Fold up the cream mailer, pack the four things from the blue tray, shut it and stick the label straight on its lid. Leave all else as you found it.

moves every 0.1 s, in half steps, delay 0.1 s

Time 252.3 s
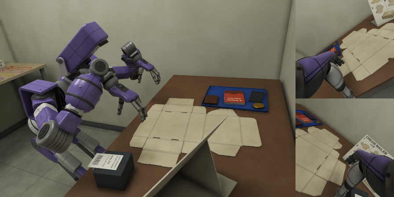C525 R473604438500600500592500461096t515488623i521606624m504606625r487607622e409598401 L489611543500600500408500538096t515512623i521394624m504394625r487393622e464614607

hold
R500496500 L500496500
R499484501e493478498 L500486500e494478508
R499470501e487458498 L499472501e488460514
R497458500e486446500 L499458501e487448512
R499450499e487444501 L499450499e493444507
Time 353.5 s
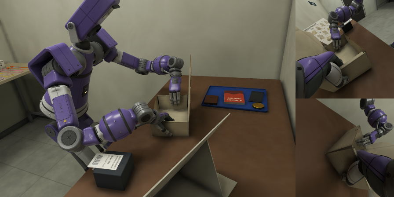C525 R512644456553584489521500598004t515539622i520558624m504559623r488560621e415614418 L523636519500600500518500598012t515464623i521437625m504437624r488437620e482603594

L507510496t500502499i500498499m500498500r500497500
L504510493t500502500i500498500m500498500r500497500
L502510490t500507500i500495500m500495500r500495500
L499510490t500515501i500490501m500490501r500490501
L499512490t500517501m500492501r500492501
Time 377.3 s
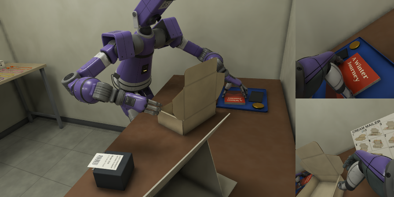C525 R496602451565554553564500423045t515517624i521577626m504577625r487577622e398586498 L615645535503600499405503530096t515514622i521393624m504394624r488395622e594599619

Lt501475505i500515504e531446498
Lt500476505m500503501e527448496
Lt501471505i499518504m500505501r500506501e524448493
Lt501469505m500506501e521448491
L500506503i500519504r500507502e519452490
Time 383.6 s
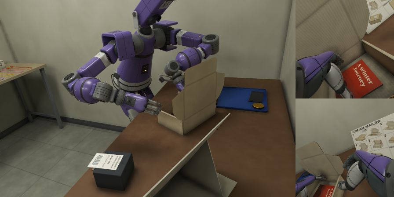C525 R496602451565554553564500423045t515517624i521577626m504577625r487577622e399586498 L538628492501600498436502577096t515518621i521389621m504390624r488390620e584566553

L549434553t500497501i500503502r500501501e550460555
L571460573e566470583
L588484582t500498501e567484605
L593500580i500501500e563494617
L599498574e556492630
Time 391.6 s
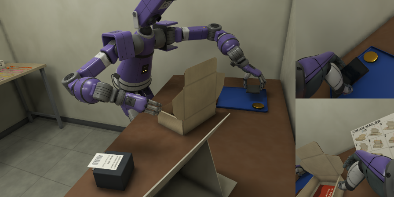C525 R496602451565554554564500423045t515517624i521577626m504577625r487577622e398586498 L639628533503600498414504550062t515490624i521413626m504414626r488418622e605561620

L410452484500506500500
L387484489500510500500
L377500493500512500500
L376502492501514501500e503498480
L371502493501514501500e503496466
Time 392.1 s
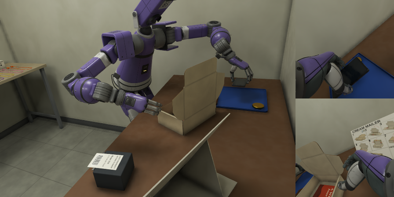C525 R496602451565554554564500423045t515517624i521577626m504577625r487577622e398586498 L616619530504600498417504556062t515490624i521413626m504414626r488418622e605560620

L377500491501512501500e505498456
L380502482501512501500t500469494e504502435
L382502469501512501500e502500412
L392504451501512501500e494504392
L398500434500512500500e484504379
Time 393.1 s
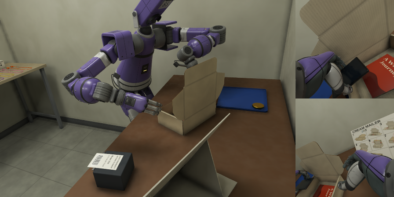C525 R496602451565554554564500423045t515517624i521577626m504577625r487577622e399586498 L557620507502600498432503573062t514490624i521413626m504413626r488418622e598561573

L418520435499510501500e438516418
L443542452e453526445
L468560467e465538467
L488574484t502469495e479544484
L497572497e487542496
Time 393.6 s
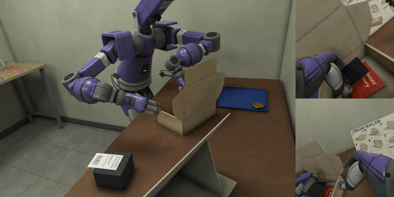C525 R496602451565554554564500423045t515517624i521577626m504577625r487577622e398586498 L539629492502600498436503577062t514490624i521413626m504413626r488418622e584567554

L501558501
L501532501
L501514501
hold
hold
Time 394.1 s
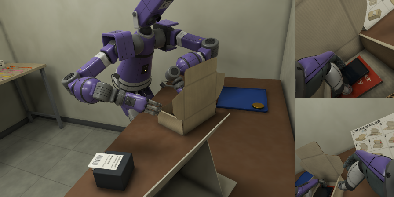C525 R496602451565554553564500423045t515517624i521577626m504577625r487577622e398586498 L538641492502600498436503577062t514490624i521413626m504414626r488418621e582574553

hold
L500504500
L500508500
L500510500
L500500500
Lt503469494r500499500
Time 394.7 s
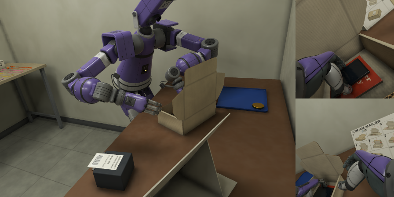C525 R496602451565554553564500423045t515517624i521577626m504577625r487577622e398586498 L538641492503600497436504577062t514490624i521413626m504414625r488418621e582575553

Lm500512498r500501500
Lt503470493i500514498m500518496r500504500
hold
Li500515498r500504500
Lt502480497i500510499m500512498
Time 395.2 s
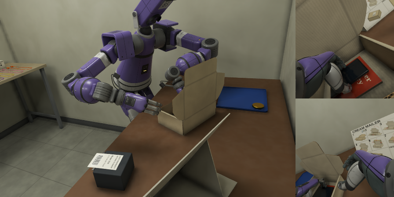C525 R496602451565554553564500423045t515517624i521577626m504577625r487577622e398586498 L538640491502600497436504577056t514487624i521416626m504415625r488421622e582574553

L501504501t500495500i500502500m500503500r500499500
Lt500501500i500499500m500499500r500497500
L501502501t500501500i500498500m500498500r500496500
L501490501t500501500i500497500m500497500r500496500
L503454500503498500500t500502500i500496500m500496500r500496500
L504418501t500508500i500493500m500493500r500490500e513450502
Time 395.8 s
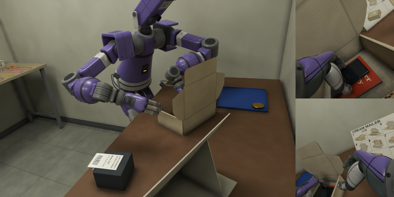C525 R496602451565554554564500423045t515517624i521577626m504577625r487577622e398586498 L538640492502600497436503577060t514489624i521414625m504413625r488419622e583574553

L508404511503498503500t501512500i500490500m500491500r500487500e517444509
L522412529i500493500m500494500r500490500e532446527
L549444553t501505500i500498500m500499500
L574470574i500501500m500502500
L585490582e565490604
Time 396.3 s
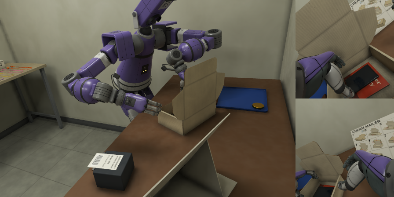C525 R496602451565554554564500423045t515517624i521577626m504577625r487577622e398586498 L544619498501600499435502576082t515501624i521404626m504404625r487405622e590562560

L593498582i500501500e561490621
L599500574e553490630
L602502563e539492629
L607500553501498499500
L608500532501492499500
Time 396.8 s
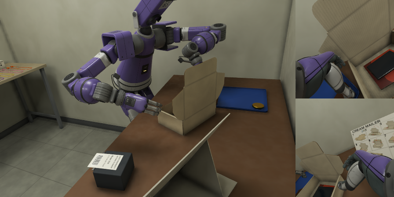C525 R496602451565554554564500423045t515517624i521577626m504577625r487577622e398586498 L569618518501600499435502576080t515501624i521406626m504406625r487405622e605560592

L612504498500482500500
L615502470500474500500e501494510
L615502458500472500500
L615502455500470500500
L617502457500470500500
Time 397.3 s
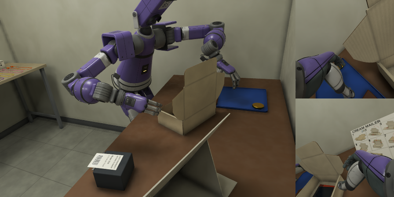C525 R496602451565554553564500423045t515517624i521577626m504577625r487577622e398586498 L602618516501600499422501563080t515501624i521406626m504406625r487405622e606559602

L615502455500470497500e495500457
L614502457500472497500e493500446
L607512458500472497500e490506443
L578544469499480499500e490522452
L544562482499488499500
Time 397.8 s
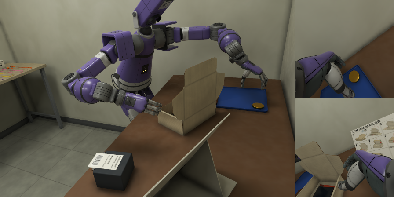C525 R496602451565554553564500423045t515517624i521577626m504577625r487577622e398586498 L631620505501600500409500541080t515501624i521406626m504406625r487405622e604561589

L520544492
hold
L499500499
hold
hold
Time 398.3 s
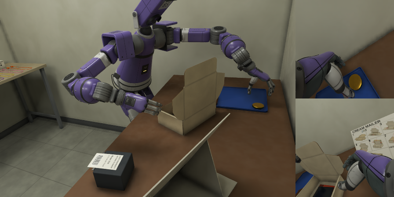C525 R496602451565554553564500423045t515517624i521577626m504577625r487577622e398586498 L635628504501600500407501538080t515501624i521406626m504406625r487405622e603564587

L497526500499500499500t500499500m500501500r500501500
L494550500t500497500i500501500
L493558501t500492500i500504500m500503500
L494552500t500500499i500501500m500501500
L497544500499500499500t500502500
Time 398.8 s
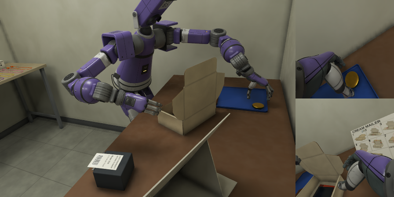C525 R496602451565554553564500423045t515517624i521577626m504577625r487577622e398586498 L634636504502600500407502537075t515497625i521407626m504407625r488406622e603568587

L500536500t500504500m500499500
L500522500
L500506500
hold
hold
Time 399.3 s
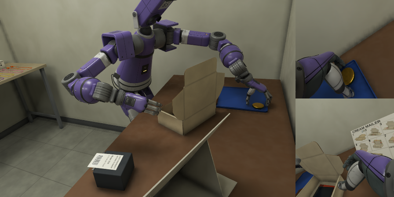C525 R496602451565554553564500423045t515517624i521577626m504577625r487577622e398586498 L634643504503600499407503537077t515500624i521407626m504408625r488406622e602572586

Lm500498501
L499504501
L494504503
L493506504m500498500
L493506504i500501500
L491504505
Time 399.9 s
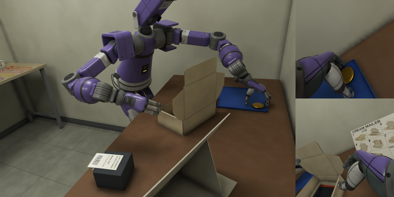C525 R496602451565554554564500423045t515517624i521577626m504577625r487577622e398586498 L633643504503600498407503537080t515500624i521404625m504406626r488406622e602572586

L491506505i500504500m500501499
L493506504i500505501m500501500
L493504501i500502500
L491500503501502501500
L491502503i500499500
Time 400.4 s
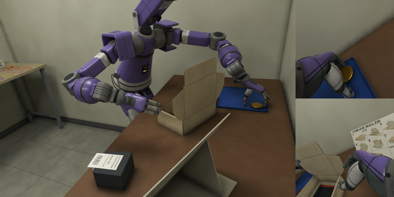C525 R496602451565554554564500423045t515517624i521577626m504577625r487577622e398586498 L631644505503600499407503538078t515500624i521408625m504406625r488406622e602573587

L494504503
L494504503
L493502504
L491502503
L491504503
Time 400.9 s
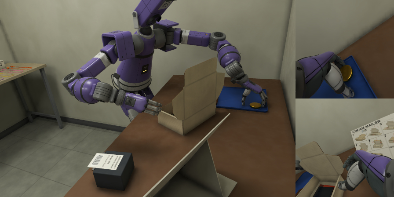C525 R496602451565554554564500423045t515517624i521577626m504577625r487577622e398586498 L629645506502600499408502538079t515500624i521406625m504406626r488406622e603573588

L493504504
hold
L499506501
hold
L500506500500500500500t500501500
hold
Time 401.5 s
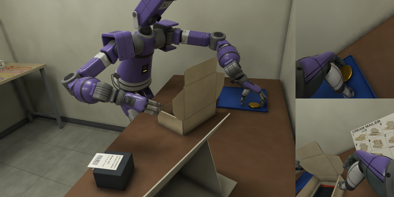C525 R496602451565554553564500423045t515517624i521577626m504577625r487577622e398586498 L628645506502600499408502538078t515499624i521406625m504406626r488406622e603573588

hold
L500506500t500497500i500503500m500503500r500503500
L504506499t500491500i500509500m500508500r500508500
L506506497t500487500i500512500m500512500r500512500
L507508499t500487500i500512500m500512500r500512500
L507508499t500487500i500512500m500512500r500512500
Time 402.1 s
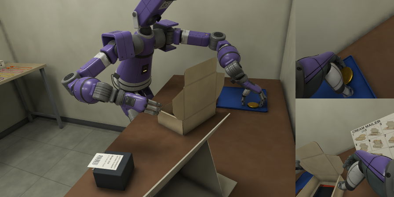C525 R496602451565554553564500423045t515517624i521577626m504577625r487577622e398586498 L629645506501600499408502538063t515494624i521416625m504416625r488416622e603573588

L507510499t500488500i500505500m500505500r500505500
L507510499t500489500i500504500m500505500r500504500
Lt501489499i500505499m500501499r500504500
Lt502478497i500511498m500504499
Lt503468494i499516497m500507498
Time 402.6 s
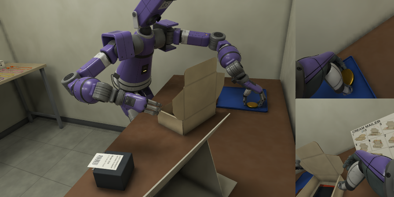C525 R496602451565554553564500423045t515517624i521577626m504577625r487577622e398586498 L629645506501600499408501538051t514490624i521425625m504424625r488426622e602573587

Li499515497
Lt503467494i499518496m500510498r500503500
hold
Lt503469494m501510498
Lt503471495i500517497r500501500
Lt502473495i500516497m501509498
Lt502474496i499515497m500508498
L501506501t502476496i499513497
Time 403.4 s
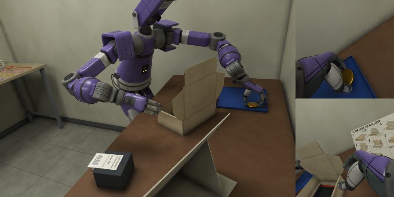C525 R496602451565554553564500423045t515517624i521577626m504577625r487577622e398586498 L630645506501600499408501538049t515488624i522425625m504424625r488431622e602573587

L501484501500498497500t502477497m500507499
L501454501499498496500
L501418499t501478497i499513498e508460511
L494402500e508452511
L472400497500502500500e507454510
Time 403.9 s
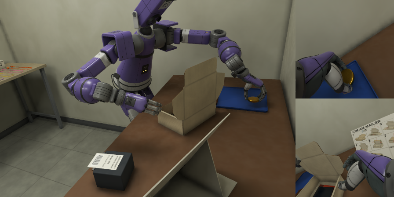C525 R496602451565554554564500423045t515517624i521577626m504577625r487577622e398586498 L630633506503600498407503537049t515488624i521424625m503424626r488431622e604569589

L443416499501506499500t501479497m501508498e504462510
L416448520501516499500e507476530
L397482543501526501500t501480497e509490550
L389502557501532501500e509496555
L390500553501534501500
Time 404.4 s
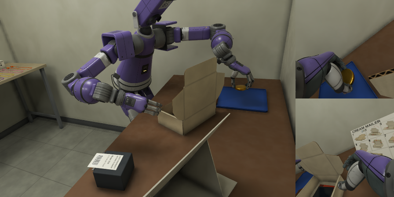C525 R496602451565554554564500423045t515517624i521577626m504577625r487577622e398586498 L610619511504600498413504550049t515488624i521425626m504424626r488431622e605561596

L384500550501536501500
L383502543501536501500
L384502526501534501500
L387502504501526501500e498502460
L392504468501516501500e489500411
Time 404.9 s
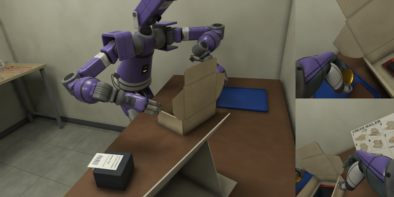C525 R496602451565554554564500423045t515517624i521577626m504577625r487577622e398586498 L581618521504600497432505574049t515488624i521425626m504424626r488431622e606562603

L399504439501506501500e475504376
L402504425e462506365
L402504422e450508370
L402502425e437514380
L398502423e426514385
